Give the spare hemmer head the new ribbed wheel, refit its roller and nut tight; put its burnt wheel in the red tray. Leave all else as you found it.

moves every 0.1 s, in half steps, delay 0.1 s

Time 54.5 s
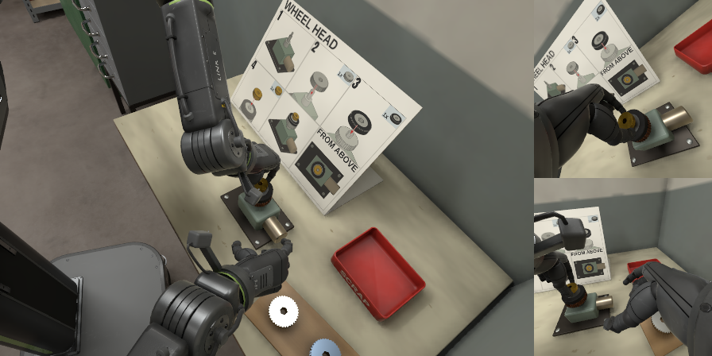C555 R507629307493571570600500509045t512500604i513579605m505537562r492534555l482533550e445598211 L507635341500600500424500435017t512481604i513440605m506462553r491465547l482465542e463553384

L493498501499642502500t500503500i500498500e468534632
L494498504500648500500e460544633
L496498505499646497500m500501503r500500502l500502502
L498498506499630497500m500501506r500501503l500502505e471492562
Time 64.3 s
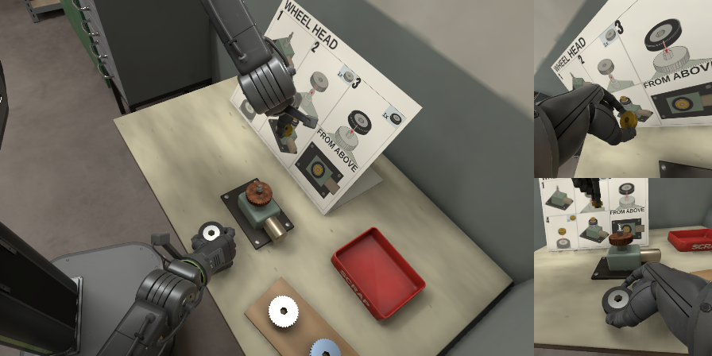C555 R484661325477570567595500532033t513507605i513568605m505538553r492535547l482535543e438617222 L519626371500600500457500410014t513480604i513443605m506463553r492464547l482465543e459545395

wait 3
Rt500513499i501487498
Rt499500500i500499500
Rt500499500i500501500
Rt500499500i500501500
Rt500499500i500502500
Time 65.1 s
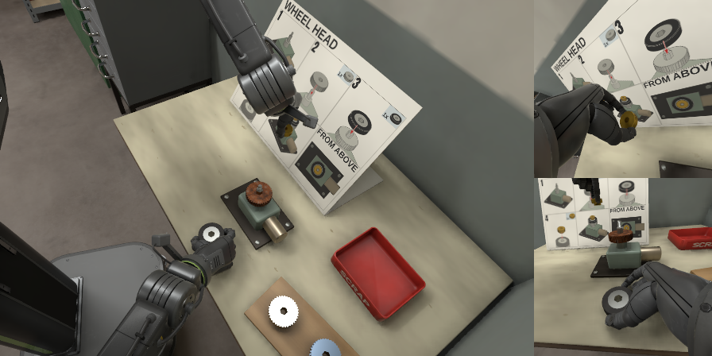C555 R484662325477571567595500532036t513505605i513570605m505538553r492535547l482535543e438618223 L518626371500600500457500410014t513480604i513443605m506463553r492464547l482465543e459545395

Rt500498500i500502500
Rt500495500i500507500m500499503r500500502l500500501
Rt500496500i500506500m500500505r500499503l500498504
Rt500499500m500500505r500498504l500499503
Rm500500505r500499505
R499496497t500499500i500502500m500499504l500500501
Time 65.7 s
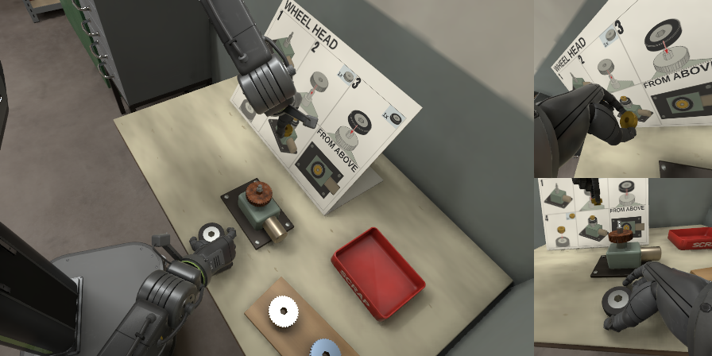C555 R484662325477571567595500532043t512501605i513577605m505538557r492534550l482533546e438618223 L518626371500600500457500410014t513480604i513443605m506463553r492464547l482465543e459545395

R501488492m500499503r500501503l500500501
R508474482r500500502l500500501
R516458472498500499500m500500501l501500501
R531440472l501499503
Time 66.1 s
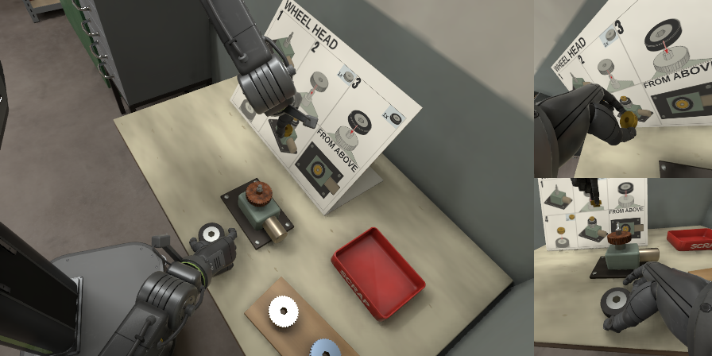C555 R485660324477571567595500532045t512500605i513578605m505536562r492534555l481534547e438616221 L518626371500600500457500410014t513480604i513443605m506463553r492464547l482465543e459545395

R547424481496500498500
R565414500494500498500
R578408520491500496500
R583412540489500495500
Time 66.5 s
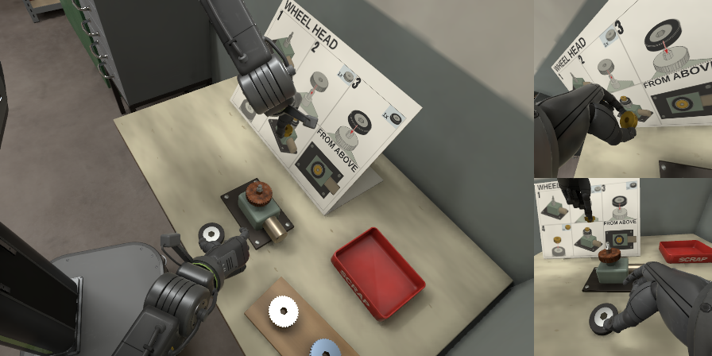C555 R492650320478572566595500532045t512500605i513578605m505537562r492534555l482533550e444609218 L518626371500600500457500410014t513480604i513443605m506463553r492464547l482465543e459545395

R581422559489500495500
R566440563491500496500
R548460555493500497500
R529474539
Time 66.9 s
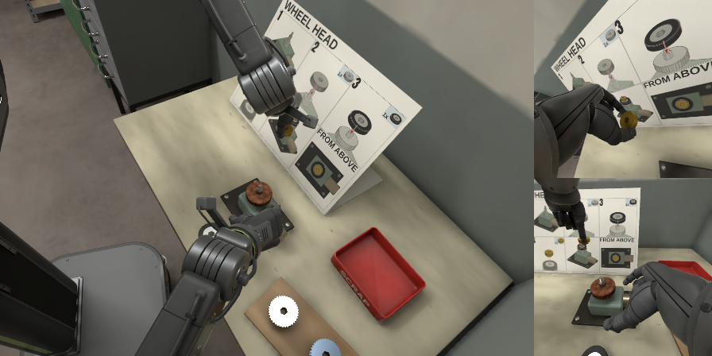C555 R505637328479576561595500532045t512500605i513579605m505537562r492534555l482533550e456609227 L519626371500600500457500410014t513480604i513443605m506463553r492464547l482465543e459545395

R516484524
R507490514
R503496508498500499500
R500498504
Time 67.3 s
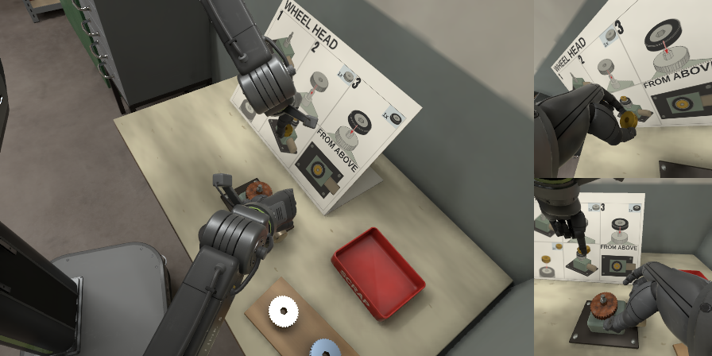C555 R509634333480577560595500532045t512500605i513579605m505537562r492534555l482533550e461610233 L518626371500600500457500410014t513480604i513443605m506463553r492464547l482465543e459545395

hold
hold
hold
R495506507t500502500i500497500
R493514512t501512501i501487501m500500499r500500499l500500499e502506510
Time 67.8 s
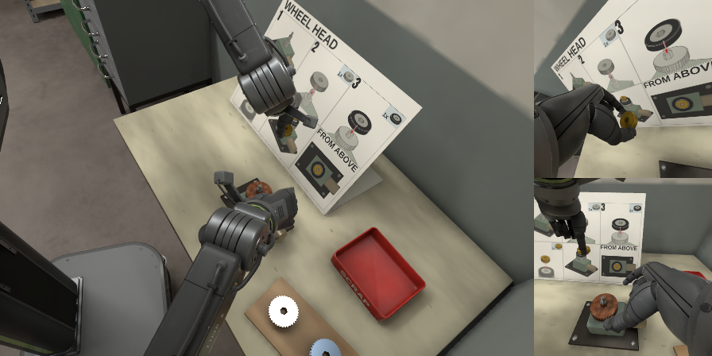C555 R510634333480578559595500532045t512500605i513578605m505537562r492534555l482533550e461610233 L518626371500600500457500410014t513480604i513443605m506463553r492464547l482465543e459545395

R489526521t500504500i500496500m501500500r499500500l500501500e499514517
R487534529t500499500i500503500m500500501l500501500e499520523
R487538531m500500501r500500501l500500501e495526526
R487536529e495524526
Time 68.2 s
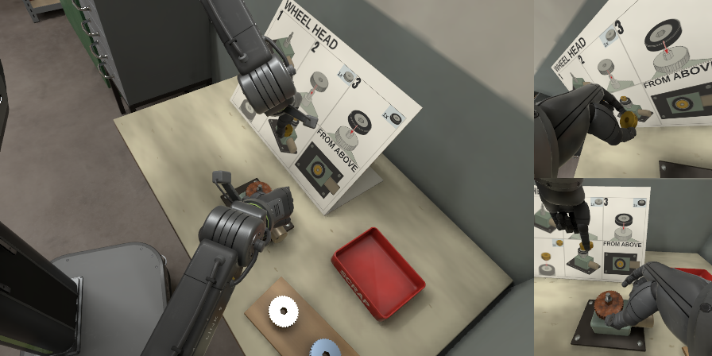C555 R509638337480578559595500532039t513504605i513575606m505536562r491534555l482533550e461612235 L519626371500600500457500410014t513480604i513443605m506463553r492464547l482465543e459545395

R488530523e495520522 Lt503484496
R490520518e497514516
R493510510501502498500e498508510
R498504506
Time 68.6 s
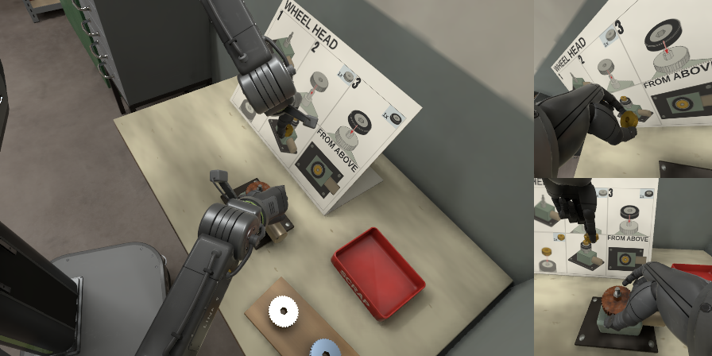C555 R507643340480578559595500532041t513502605i513577606m505537563r492534556l482533550e460615239 L518626371500600500457500410014t515480604i513443605m506463553r492464547l482465543e459545395

hold
Ri500499500
Rt500506500i500493500
Rt500509500i500490500
Rt500509500i500490500 Lt500484495
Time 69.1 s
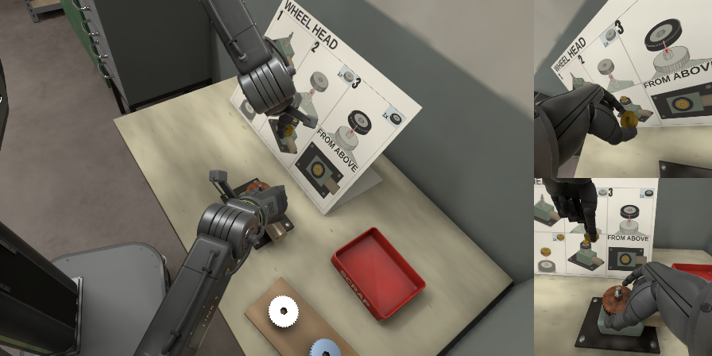C555 R507644341480578560595500532039t513504605i513574606m505537563r492534556l482533550e460616239 L519626371500600500457500410014t515480604i513443605m506463553r492464547l482465543e459545395

Rt500499500i500500499
Rt501510499i501490499m500500498r500500498l500500498
Rt501523497i502478496m500500497l501500498
Rt502529495i503472494r500500497l501500498
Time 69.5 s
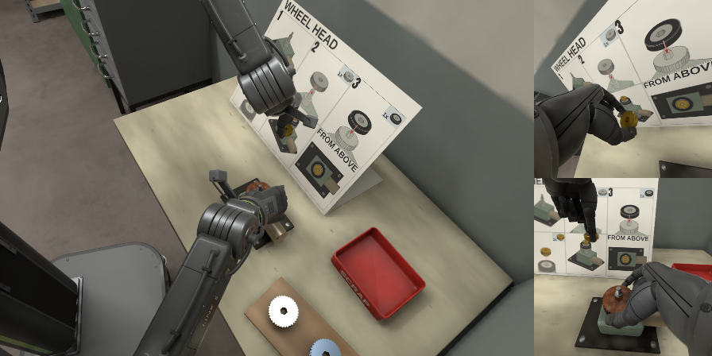C555 R507644341480578560595500532033t513507605i513570605m505537562r492534555l482533550e460616239 L518626371500600500457500410014t514480604i513443605m506463553r492464547l482465543e459545395

Rm500500497l501500498
R498492499t502532493i503469492r500500498
R498486499m500500497r500500498l500500498
R498472499r500500498l500500498
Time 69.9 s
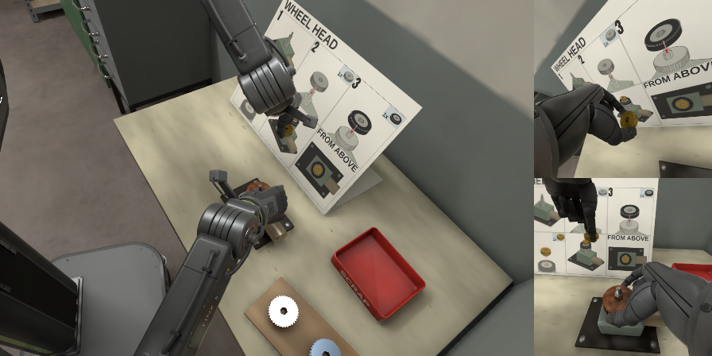C555 R507643341480578560595500532031t513508605i514568605m505537558r492534552l483533547e460616239 L519626371500600500457500410014t514480604i513443605m506463553r492464547l482465543e459545395

R498462499m500500497r500500498
R498452499r500500498l500500498
R501448498
R515452491500504500500m500501498r500501498l500501498
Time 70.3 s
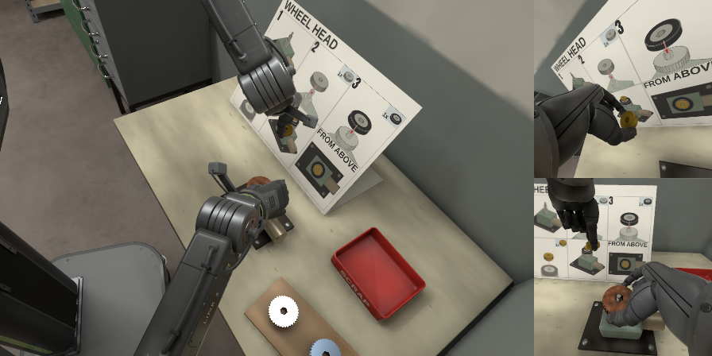C555 R507638341481578560595499531031t512508605i514568605m505537555r492533550l482533545e461615239 L518626371500600500457500410014t514480604i513443605m506463553r492464547l482465543e459545395

R531458483500510500500
R559470469500518500500
R583480457500526500500
R600486449500530500500t504532493i502470492r499501499l500501499 Lt500484496
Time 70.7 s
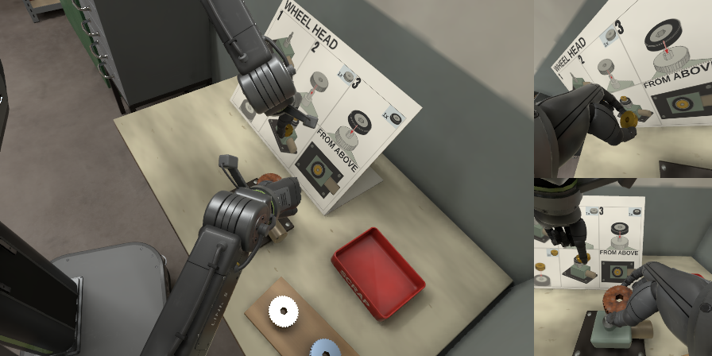C555 R514632338484578561597500525032t512508605i514568605m505538553r492534548l482534543e463612238 L519626371500600500457500410014t514480604i513443605m506463553r492464547l482465543e459545395

R611490445500534500500
R611498443500536500500
R611508443500536500500
R609526444498534499500
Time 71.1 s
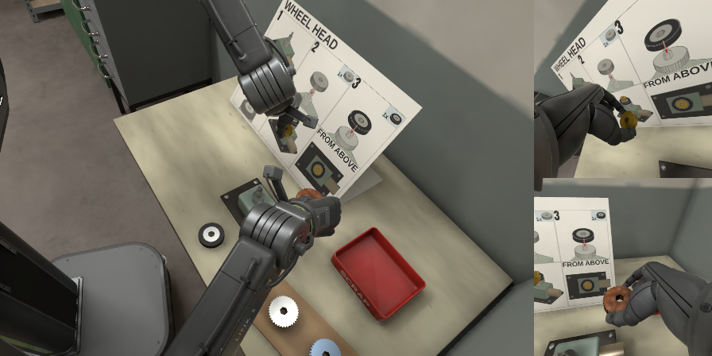C555 R532631329495577563600500507032t513508605i511568605m505538553r491535547l482535542e466610239 L519626371500600500457500410015t513480604i513443605m506463553r492464547l482465543e459545395

R606540445499534497500
R603552448499534497500e517504536
R602558450499534497500
R597558452498532499500t501532492r500501500
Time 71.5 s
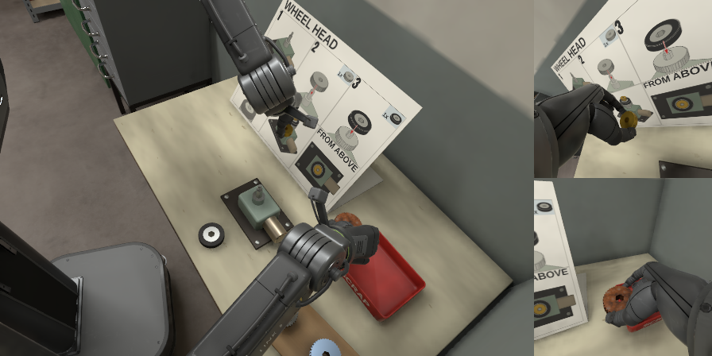C555 R550637320507577563599500489032t514508605i511568605m505538553r491535547l482535542e468610243 L519626371500600500457500410015t513480604i513443605m506463553r492464547l482465543e459545395

R591556454498530499500
R570544465498524499500
R548530475499516497500
R526516485499510497500
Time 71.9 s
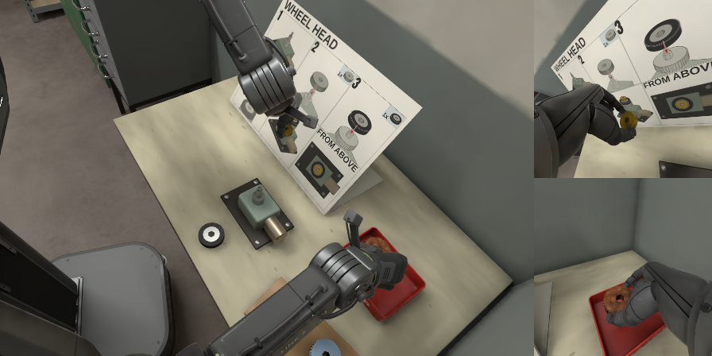C555 R565646313516578561597501474032t512508605i511568605m505538553r491536547l482535542e471610250 L519626371500600500457500410015t513480604i513443605m506463553r492464547l482465543e459545395

R514508493
R505502498
R503500499
R500498500500502500500
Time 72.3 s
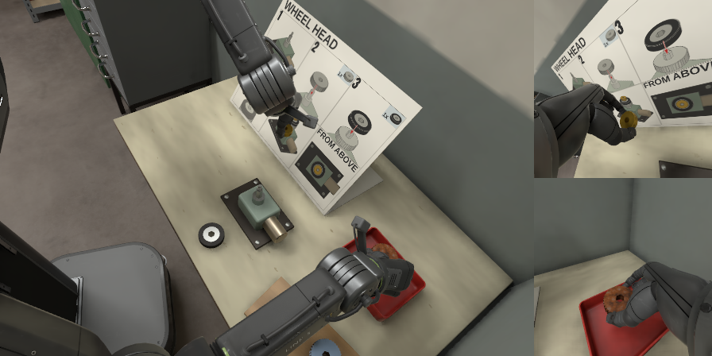C555 R568648311518578560596500471032t512508605i511568605m505538553r491536547l482535542e472610253 L519626371500600500457500410015t513480604i513443605m506463553r492464547l482465543e459545395

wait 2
R496496500
hold
Rt501531493
R497502501
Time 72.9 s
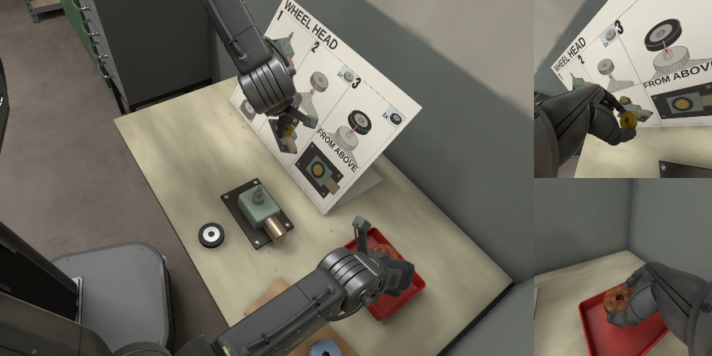C555 R568648311519578560596500470032t512508605i511568605m505538553r491536547l482535542e472610253 L519626371500600500457500410015t513480604i513443605m506463553r492464547l482465543e459545395

R497512503
R497528503
R495544502
R495550502
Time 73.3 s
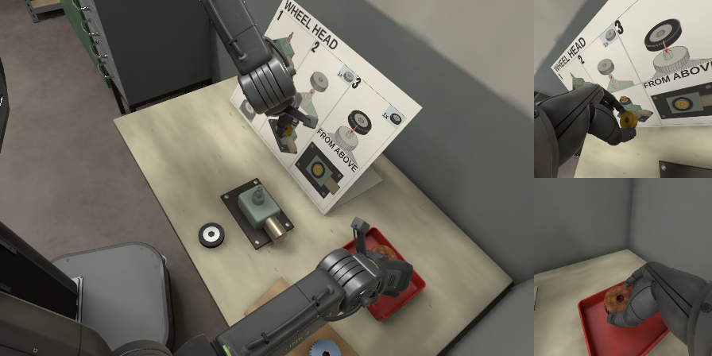C555 R568651311518578560596500471032t511508605i511568605m505538553r491536547l482535542e472611254 L519626371500600500457500410015t513480604i513443605m506463553r492464547l482465543e459545395

R496546500
R497534501
R497522501
hold
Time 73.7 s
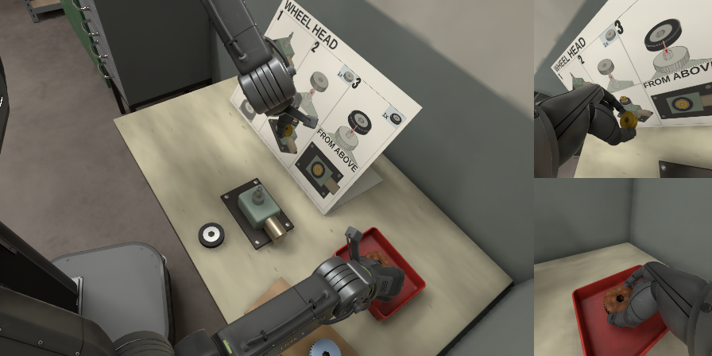C555 R568659311518578560596500471032t511508605i511568605m505538553r491536547l482535542e471613257 L519626371500600500457500410015t513480604i513443605m506463553r492464547l482465543e459545395

R496504500
hold
hold
R497498501t502524496i504476495
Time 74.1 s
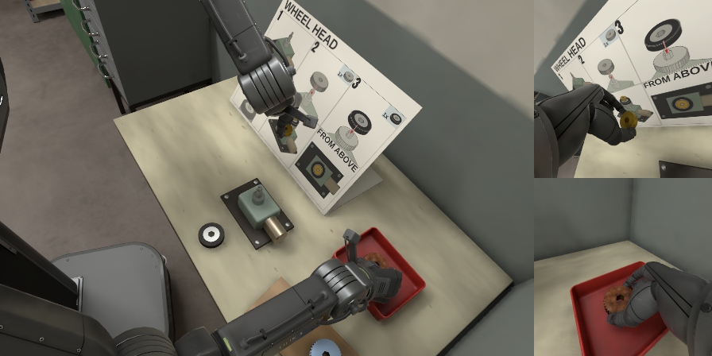C555 R568660311519578560596500471032t511508605i511568605m505538553r491536547l482535542e471613257 L519626371500600500457500410015t513480604i513443605m506463553r492464547l482465543e459545395

Rt500508500i501492500
R497498501t500499500i499500500
Rt500499500i499501500
Rt500499500i499502500
Rt500499500i500502500
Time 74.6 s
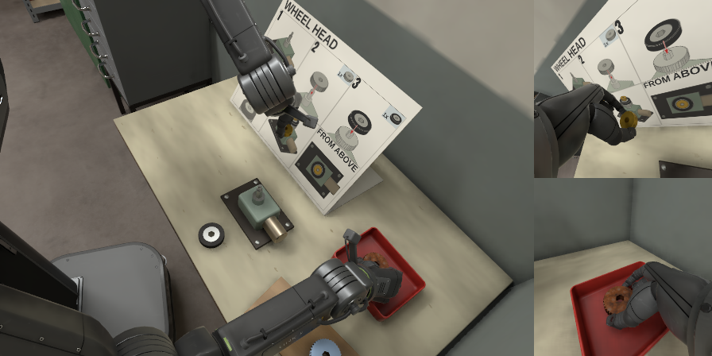C555 R568660311519578560596500471036t511505605i511571605m505538553r491536547l482535542e471613258 L519626371500600500457500410015t513480604i513443605m506463553r492464547l482465543e459545395

Rt500495500i500505500m500500501r500499501l500500501
Rt501493500i501507500m500499505r500499504l500499503
Rt501496500i501504500m500500505r500499503l500498505
Rt501500500m500500505r500499506l500499503
Rm500500505
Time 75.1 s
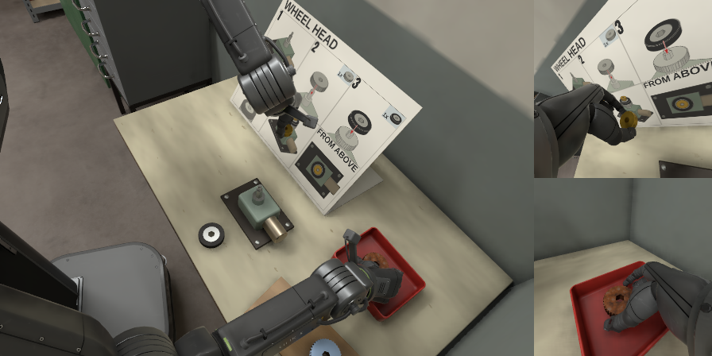C555 R568661311519578560596500470044t512500605i512577605m505537558r491535551l482533546e471613258 L519626371500600500457500410015t513480604i513443605m506463553r492464547l482465543e459545395

Rl501500501
R497496501t500499500i500502500r500500502
R497488497l500500501
R494476493l500500501
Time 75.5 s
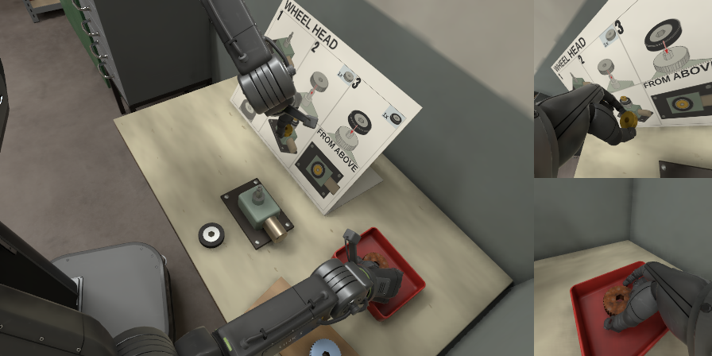C555 R568660311519578560596500471044t512501605i512578605m505537562r492534555l482533548e471613258 L519626371500600500457500410015t513480604i513443605m506463553r492464547l482465543e459545395

R489460485l500500501
R482446475l500500501
R466444462503496499500l500500501e484488430
R446452453504490500500t501499500i501501500
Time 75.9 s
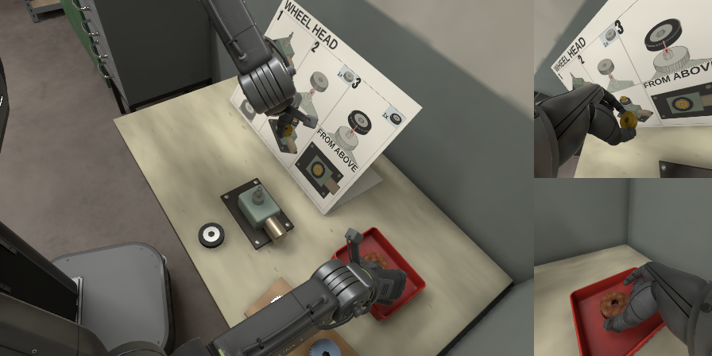C555 R567654309519578560595500470045t512500605i512578605m505537562r492534556l482533549e470613253 L519626371500600500457500410015t513480604i513443605m506463553r492464547l482465543e459545395

R421468440509484499500l501500501
R399482431512480498500t500499500
R386492425513478499500
R379496422514476497500
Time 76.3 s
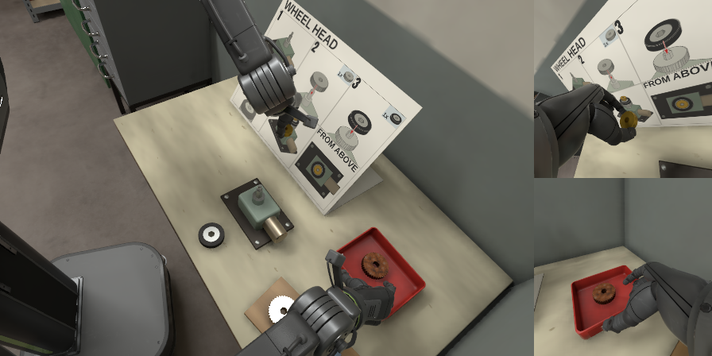C555 R555649299515575565597500478046t513499605i513579605m505537562r492534556l482533550e463611237 L519626371500600500457500410015t513480604i513443605m506463553r492464547l482465543e459545395

R377500421516476498500
R378500424515476500500
R390500431513478499500
R403498441513480501500
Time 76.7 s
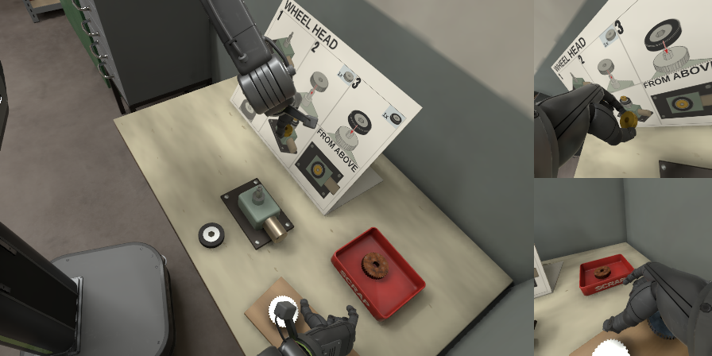C555 R535649286507569572600500490046t512499605i513579605m505537562r492534556l482533550e450603217 L518626371500600500457500410015t513480604i513443605m506463553r492464547l482465543e459545395

R417498449511484500500
R437498460509490499500
R454498470504494500500
R470498483503496499500
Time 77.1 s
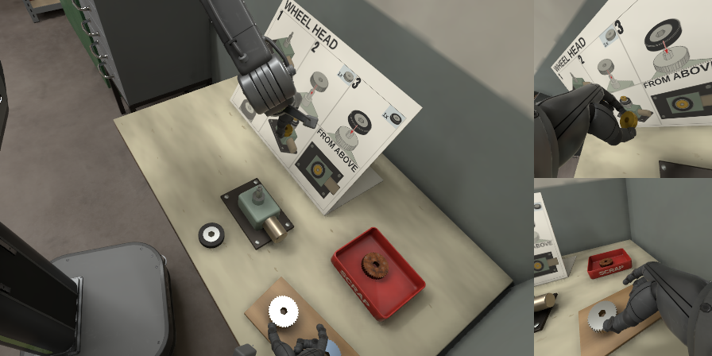C555 R522649278501565576600500499046t512499605i513579605m505537562r492534556l482533550e444590207 L519626371500600500457500410015t513480604i513443605m506463553r492464547l482465543e459545395

R481498490
Lt503484496
R494498499500498500500
hold
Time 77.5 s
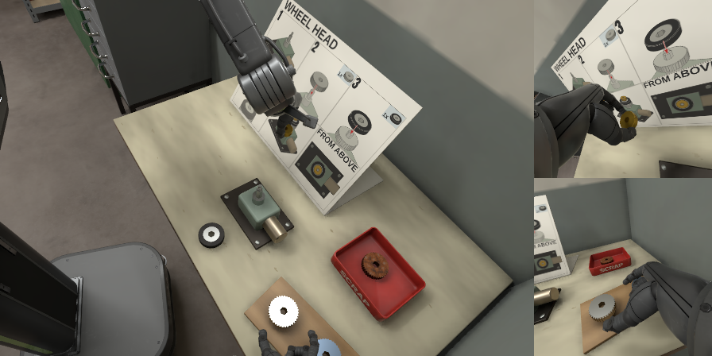C555 R520649276500565576600500500046t512499605i513579605m505537562r492534556l482533550e440589205 L518626371500600500457500410015t514480604i513443605m506463553r492464547l482465543e459545395

hold
hold
R498502506500494500500i499499500 Lt500484495
R500506511500488500500t500503500i500497500
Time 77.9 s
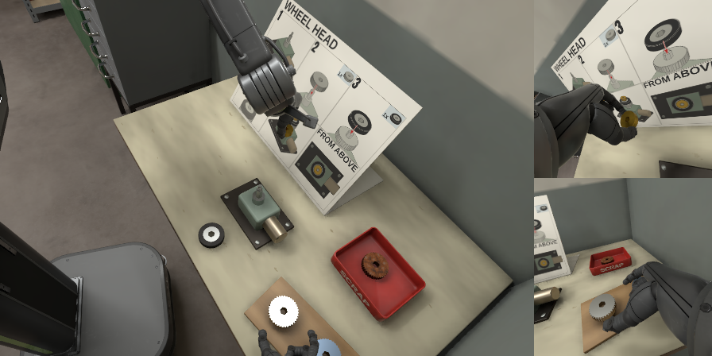C555 R520649276500565576600500501046t512499605i513579605m505537562r492534556l482533550e440589205 L519626371500600500457500410015t515480604i513443605m506463553r492464547l482465543e459545395

R504514521502478501500t500513501i500487501m500500499r500500498l500500499
R505518528500470500500t500503500i500497500m500499500r500500499l500499500
R505522535500468500500t500498499i500503499m500500501r500500501l500500501
R501524538501470498500t500496499i500506499m500500501r500500501l500500501
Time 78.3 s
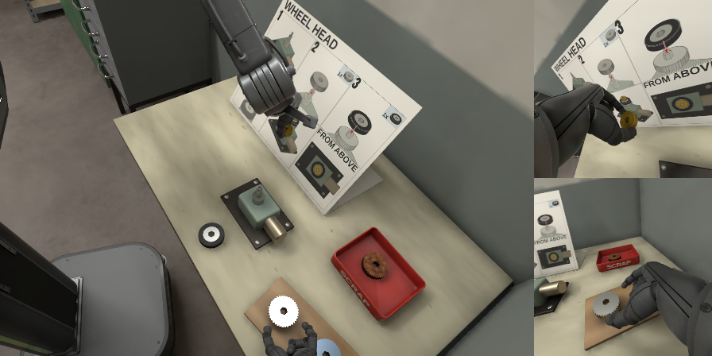C555 R520651279490564576599500513036t512505605i513572606m505536562r492534555l482533549e440597208 L518626371500600500457500410014t514480604i513443605m506463553r492464547l482465543e459545395

R497524538500478500500
R494524534
R494518528500494500500
R494514519
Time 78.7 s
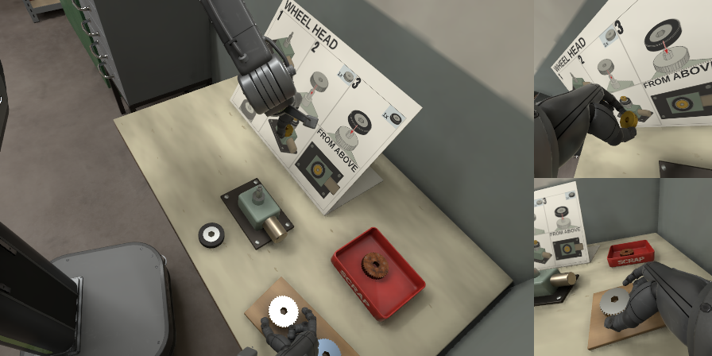C555 R520656285481564574597500525041t512502604i513577605m505537562r492534556l482533550e442605214 L519626371500600500457500410014t514480604i513443605m506463553r492464547l482465543e459545395

R495508511
hold
hold
Rt500504500i500496500
